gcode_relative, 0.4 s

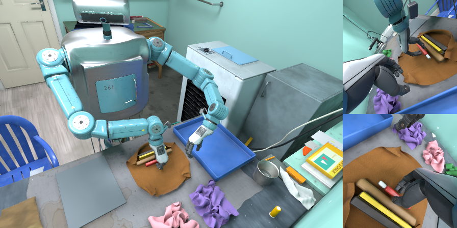R 448 67 24, -37 2 -93, 93 -4 -37, 18, tips 14 30 124, 21 62 125, 4 64 125. L 538 202 113, 9 -2 -100, -17 99 -4, 40, tips 15 -20 125, 21 -74 125, 4 -75 125. Base. Camera 945 -253 814, -62 46 -64, 53 84 9

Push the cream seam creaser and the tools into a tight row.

T1 G91 G1 X-1.4 Y0.0 Z0.3 A0.0 B0.0 C0.0 S0.0
T1 M100 (thumb) 0.7 2.9 -0.2
T1 M100 (index) 0.0 -2.6 0.3
T1 M100 (middle) 0.0 -1.2 0.0
T2 G91 G1 X0.0 Y0.0 Z0.0 A0.0 B0.0 C0.0 S39.4
